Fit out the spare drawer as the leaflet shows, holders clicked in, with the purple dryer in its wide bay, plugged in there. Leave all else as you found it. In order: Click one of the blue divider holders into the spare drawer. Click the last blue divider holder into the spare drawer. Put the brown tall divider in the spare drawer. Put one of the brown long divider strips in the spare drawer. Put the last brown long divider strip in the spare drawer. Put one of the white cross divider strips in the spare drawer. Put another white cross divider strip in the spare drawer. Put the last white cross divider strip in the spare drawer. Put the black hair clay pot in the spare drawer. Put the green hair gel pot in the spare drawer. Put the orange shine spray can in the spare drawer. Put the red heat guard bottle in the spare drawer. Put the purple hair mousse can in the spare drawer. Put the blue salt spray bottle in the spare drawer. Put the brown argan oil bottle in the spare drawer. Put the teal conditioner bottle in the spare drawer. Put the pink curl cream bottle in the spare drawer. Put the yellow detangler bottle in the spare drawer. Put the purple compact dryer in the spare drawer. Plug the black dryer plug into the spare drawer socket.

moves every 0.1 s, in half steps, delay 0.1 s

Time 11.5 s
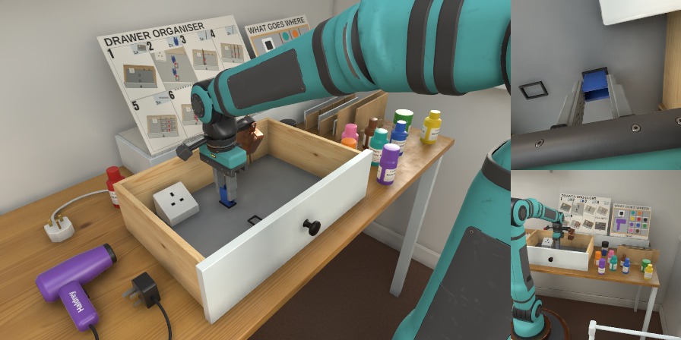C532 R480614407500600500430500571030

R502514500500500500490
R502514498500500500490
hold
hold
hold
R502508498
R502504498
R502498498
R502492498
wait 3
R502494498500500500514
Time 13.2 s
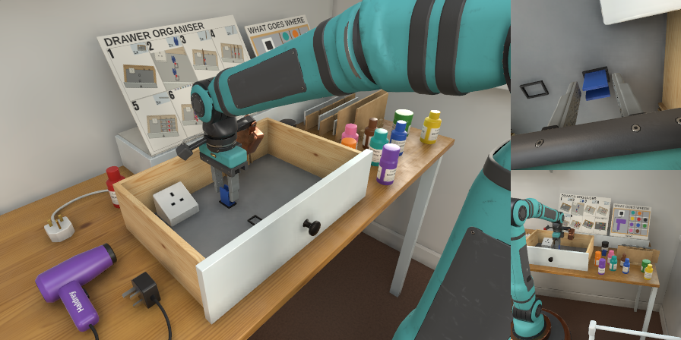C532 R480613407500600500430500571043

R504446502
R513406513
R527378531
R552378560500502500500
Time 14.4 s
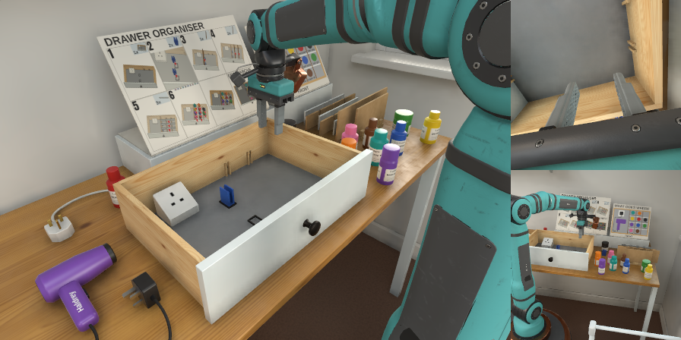C532 R511588446499600500434500575047

R615504637502508498503
R609518632
R602534621500506498500
R577552592
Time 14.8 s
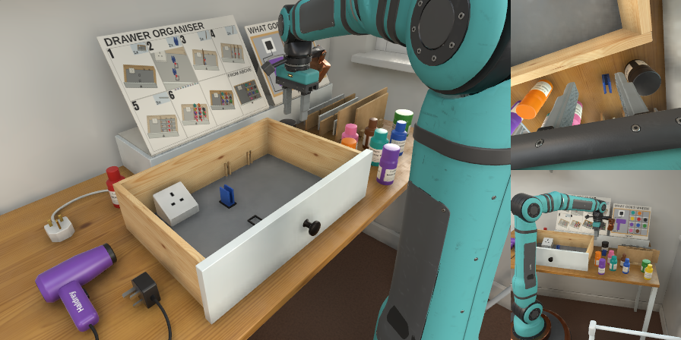C532 R529590467499600500436500577050

R550558559
R525546529502502498500
hold
hold
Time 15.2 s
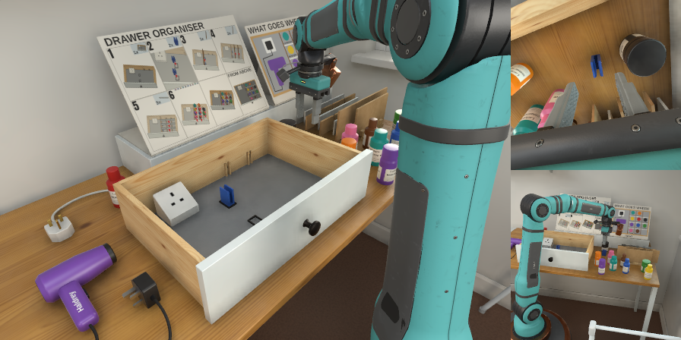C532 R535598474500600500437500578050

hold
hold
hold
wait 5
R500518498500502500493
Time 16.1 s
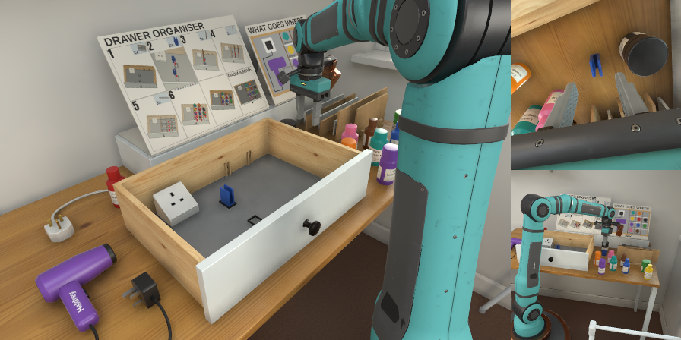C532 R535598474500600500438500578050

R500542498500504500485
R502568500500506500500
R502580502500506500500
R502576500
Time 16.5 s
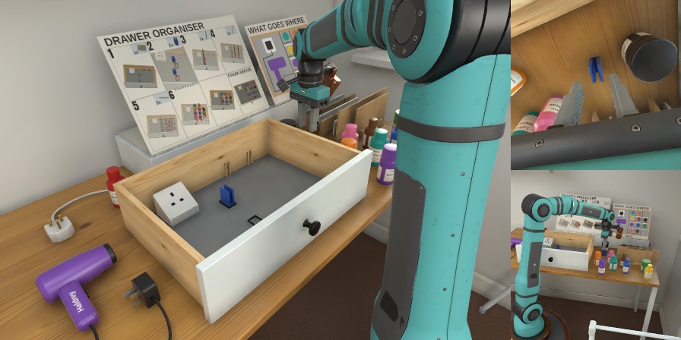C532 R535607474500600500440500580035

R502564500
R502542498
R500520498500500500465
R500506498
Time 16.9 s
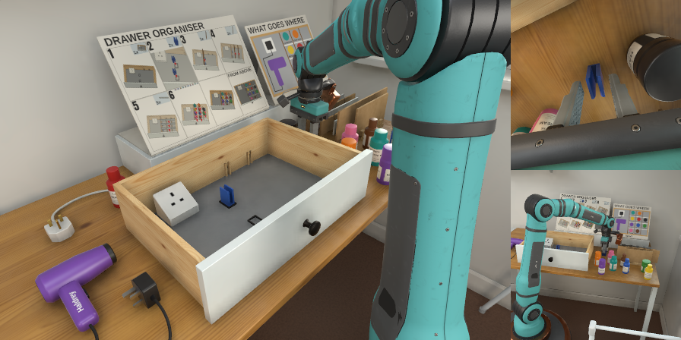C532 R536616475500600500440500580032

hold
hold
R500494498
R500476498
R498446496
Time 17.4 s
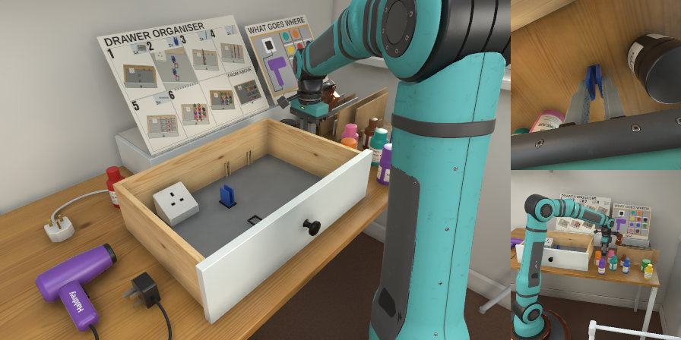C532 R536615475500600500440500580017

R495406489
R490372479
R482356456500496500500
R473356435500488500500
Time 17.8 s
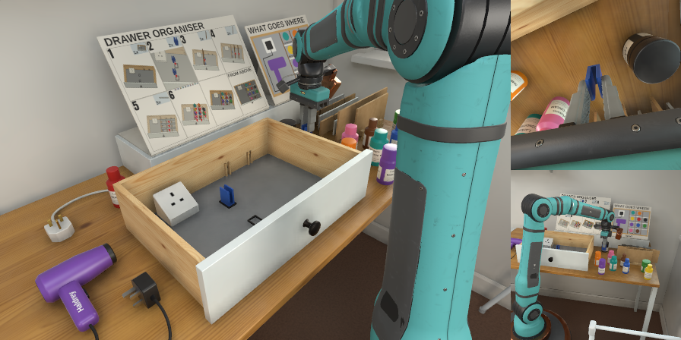C532 R534599472500600500440500580017

R462374406500456500500
R452400382500424500500
R442430363500402500500
R437454351500398500500
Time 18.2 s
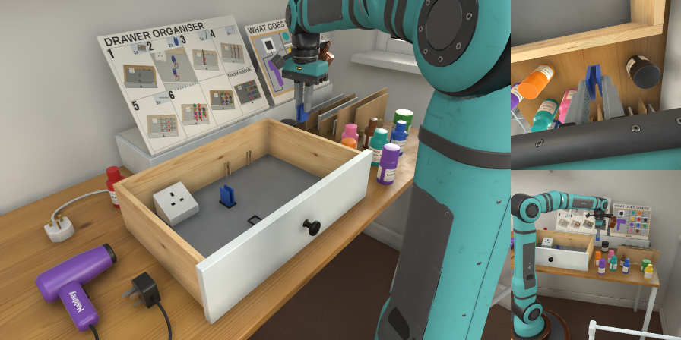C532 R527581456501600501418500557017

R434476344498400500500
R434488340498404502500
R434496340498406502500
R434500338498406502500
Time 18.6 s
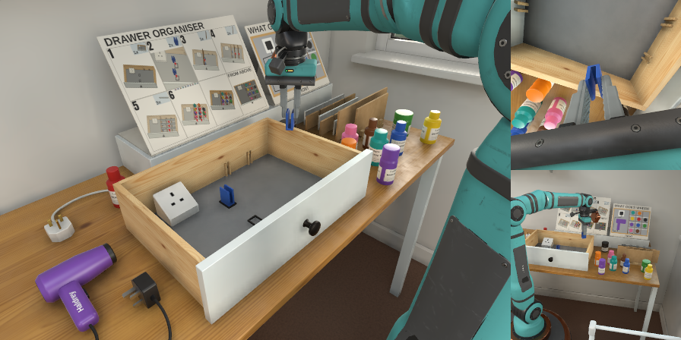C532 R516578432501600501400501507017

R434510340498402502500
R434522342498398500500
R439540355498396502500
R445556370498404502500
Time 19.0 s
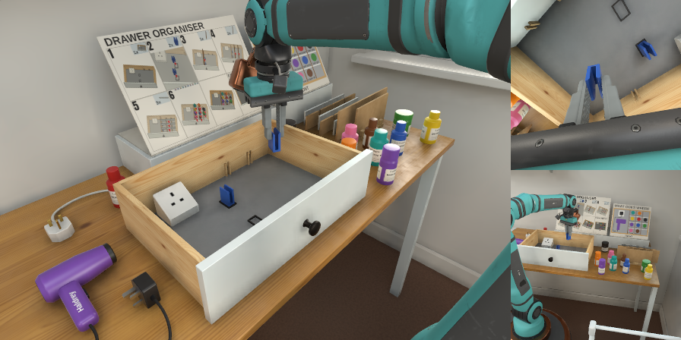C532 R506581408501600501411501454017

R457574393498430502500
R465588414
R474602437
R482610456
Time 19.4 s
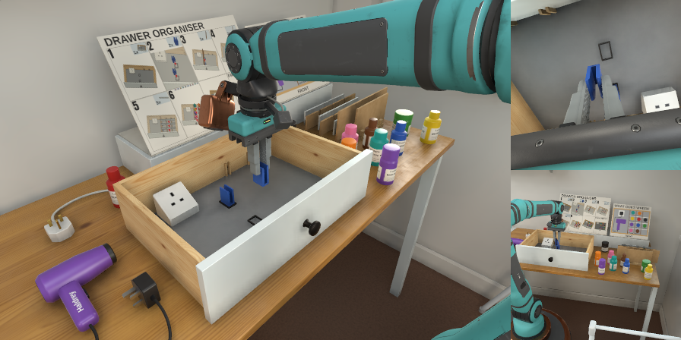C532 R499594393501600500429501430017

R491602473
R497584486
R501554494
R500528496
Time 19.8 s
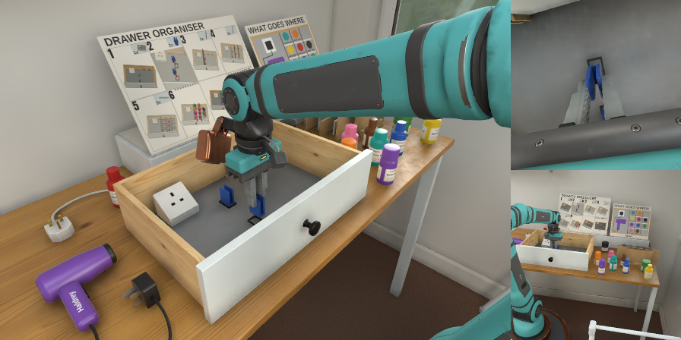C532 R498608390500600500429500429017

hold
R500502498
hold
hold
hold
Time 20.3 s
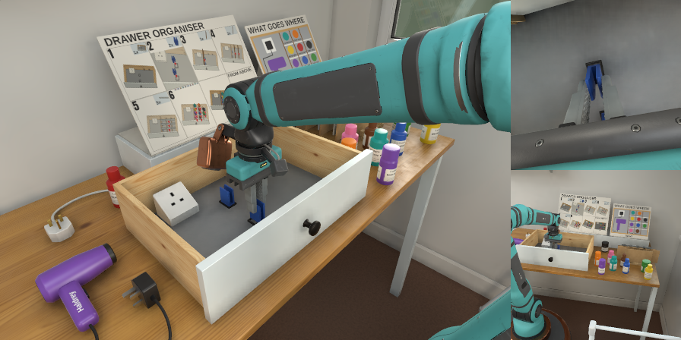C532 R498610390500600500429500429017

hold
R502498498
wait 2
R500504502487500505500
R500508504477500506500
R500512504477500506500
R500510502
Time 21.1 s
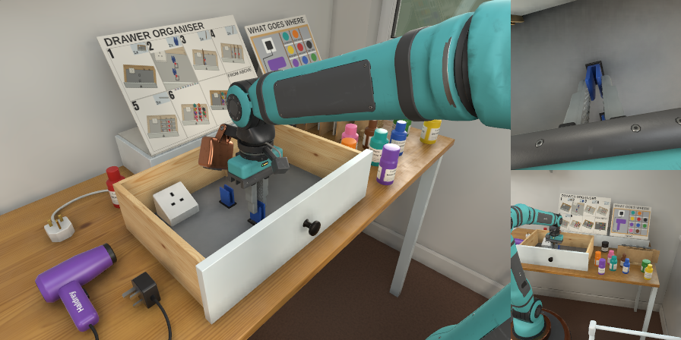C532 R498611390498600491429492430017

R502506500
R502502502
R501502506
hold
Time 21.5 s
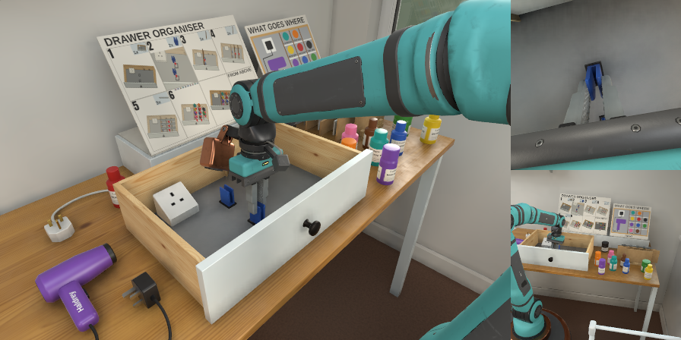C532 R498612391497599488429490430017

R500504504506500499500
R500504502514500497500
R500504496521500496500
R501504494523500496500
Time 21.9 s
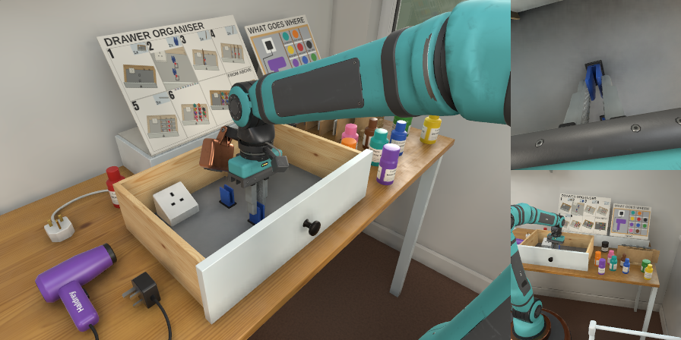C532 R498612391498600492429493430017

R501506494519500496500
R501508494
R502512496
R502516496
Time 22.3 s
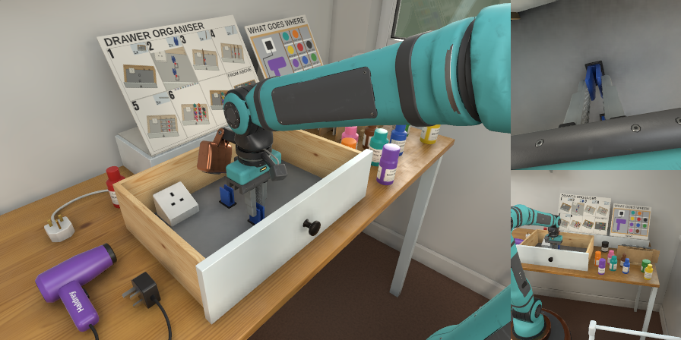C532 R498612390500600500429500429017

R502520496
R502522498
R502524498
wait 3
R502516498
R502508498
R502500498
R502494498
R502492498
hold
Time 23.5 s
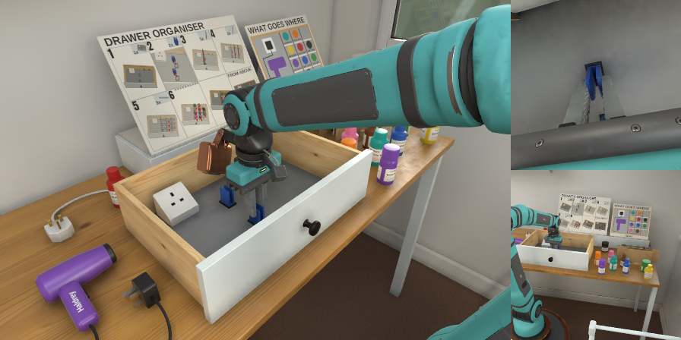C532 R498613390500600500429500429017

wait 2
R502494498500500500515
R502496498
hold
R500498498
